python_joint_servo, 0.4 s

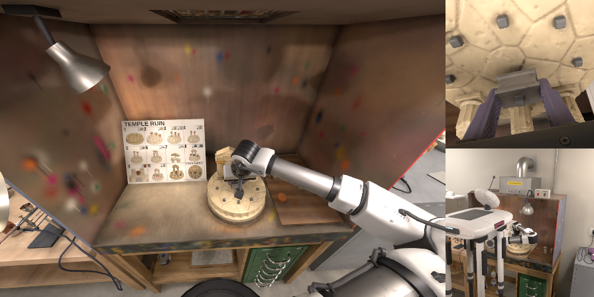R joints 82 100 -81 134 -95 76 52, 656 -75 975, 38 2 -92, -5 100 0, 47. Torso joints 630. Base. Head -2 36. Camera 257 -3 1436, 80 -3 -59, -4 -100 0
arm.servo_j([1.425, 1.737, -1.413, 2.336, -1.650, 1.322, 0.911])
arm.gripper.move(0.047)
torso.move(0.630)
base.move(0.000, 0.000, 0.000)
head.move(-0.039, 0.636)

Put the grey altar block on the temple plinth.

arm.servo_j([1.422, 1.718, -1.459, 2.345, -1.700, 1.303, 0.923])
arm.gripper.move(0.037)
